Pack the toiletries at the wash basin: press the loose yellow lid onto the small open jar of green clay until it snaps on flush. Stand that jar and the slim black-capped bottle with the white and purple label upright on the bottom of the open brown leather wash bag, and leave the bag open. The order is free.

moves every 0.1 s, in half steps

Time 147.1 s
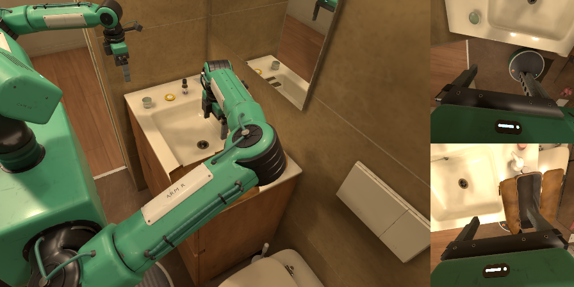C546 R507668429499600499548500413110e523600338 L419652482500600500548500413110e326606475

R499498496 L497498497
R503498485 L502506506
R507498468 L511518520500498500495
R515496446 L522534539
R521496428 L527548555500498500497
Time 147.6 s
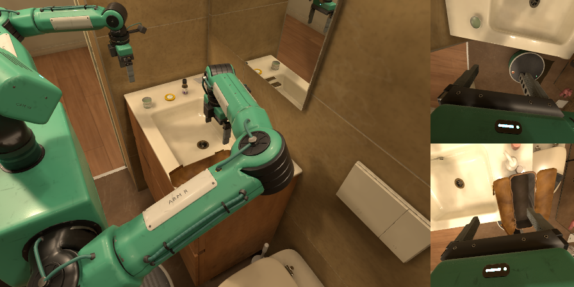C546 R509668421500600499549500413110e526599333 L422657488500600500549500413102e329609478

R525494417 L531556565
R523494414e526488424 L531558565502498499500
R524494413e523488421 L529558567502496499496e539510522
R524494410e521494418 L530558568503496500500e545470517
R526494406e520498414 L533558571503498500497e557454515
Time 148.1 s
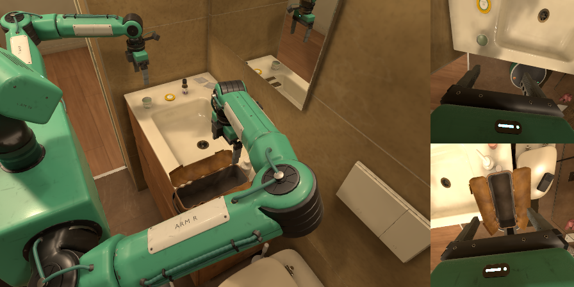C546 R516667399500600500549500413110e533596311 L431673507499600499551500414095e338614485

R528494402e518500408 L537560573502498499500
R528494402e513502406 L537562576502496499496
R528494402e508504406 L538564578
R528494402e504506404 L538562578502498499497
R528494402e501510403 L538562578503498497500
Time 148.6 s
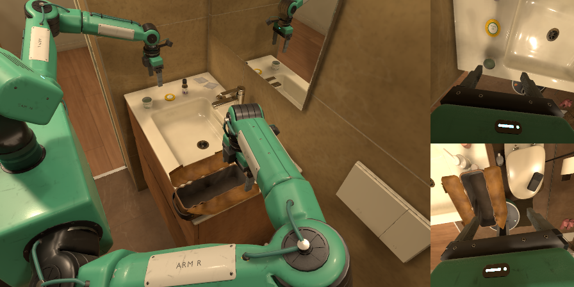C546 R523666374500600500549500413110e536596285 L441691527499600499554500416088e357606490

R527494400e495512403 L537562576503496497497
R527494400e491516404 L537564573
R528494402e487520405 L536564569502498499497
R528494402e482524406 L530564556502498499500
R528496402e477524405 L522560539
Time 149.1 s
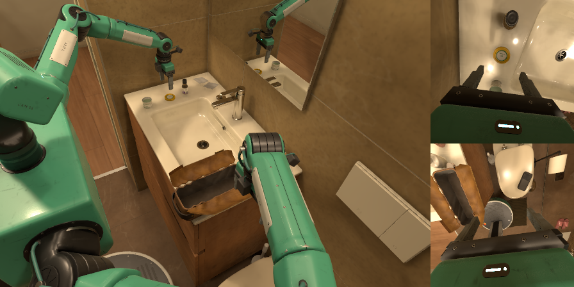C546 R531665348499600500549500413110e533601258 L449709545499600499556500417082e380610494

R528494402e472526409 L511544520502498499500
R525494404e470528416 L505526506
R521494415e472528428 L502510499
R518496431e476524445 L502502499502500499497
R515498452
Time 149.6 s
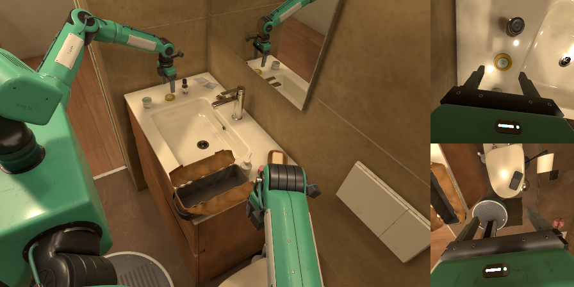C546 R537664328499600500549500413110e525608236 L450714546500600500556500417079e385614495

R509498470
R504498486
R501498494 L499500498
hold
hold
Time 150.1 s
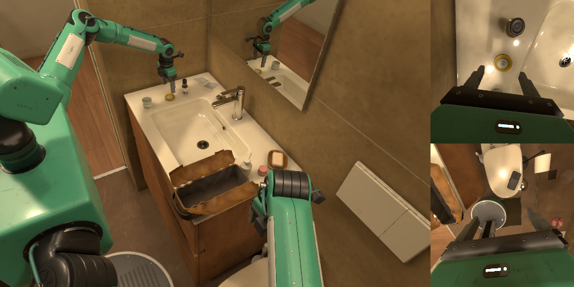C546 R538664325499600499549500413110e523610233 L450715547500600500556500417079e385615495

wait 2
R497498497 L496494495
R496498495
hold
L499496496
hold
